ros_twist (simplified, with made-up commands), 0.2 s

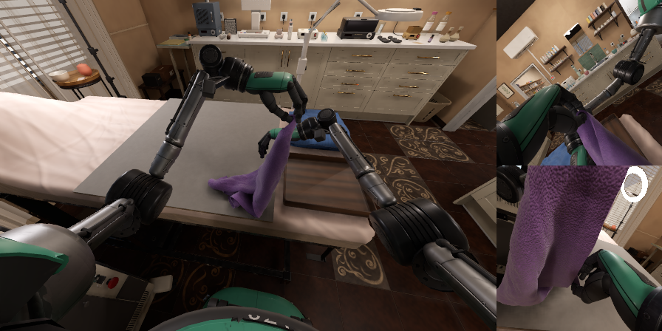R 553 29 912, -26 38 -89, 22 92 33, 14, tips 15 34 124, 21 62 125, 4 63 126, -12 60 122, -28 61 109. L 491 -28 1108, -5 -57 -82, 6 82 -57, 0, tips 18 -42 123, 21 -57 125, 4 -55 124, -12 -52 122, -28 -54 109. Base. Head 10 42. Camera 122 15 1328, 67 13 -73, 17 -98 -2

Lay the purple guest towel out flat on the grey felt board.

right_twist: {linear: {x: 0.000, y: 0.000, z: 0.000}, angular: {x: 0.00, y: 0.00, z: 0.00}}
right_gripper: {position: 0.011}
right_thumb: {thumb_x: -0.001, thumb_y: -0.003, thumb_z: 0.000}
right_index: {index_x: 0.000, index_y: 0.000, index_z: 0.000}
right_middle: {middle_x: 0.000, middle_y: -0.002, middle_z: -0.003}
right_ring: {ring_x: 0.000, ring_y: -0.002, ring_z: 0.000}
right_little: {little_x: 0.000, little_y: -0.002, little_z: 0.000}
left_twist: {linear: {x: 0.000, y: 0.000, z: 0.000}, angular: {x: 0.00, y: 0.00, z: 0.00}}
left_gripper: {position: 0.000}
left_thumb: {thumb_x: 0.000, thumb_y: 0.000, thumb_z: 0.000}
left_index: {index_x: 0.000, index_y: 0.000, index_z: 0.000}
left_middle: {middle_x: 0.000, middle_y: 0.000, middle_z: 0.000}
left_ring: {ring_x: 0.000, ring_y: 0.000, ring_z: 0.000}
left_little: {little_x: 0.000, little_y: 0.000, little_z: 0.000}
cmd_vel: {linear: {x: 0.000, y: 0.000}, angular: {z: 0.00}}
head: {pan: 0.00, tilt: 0.00}
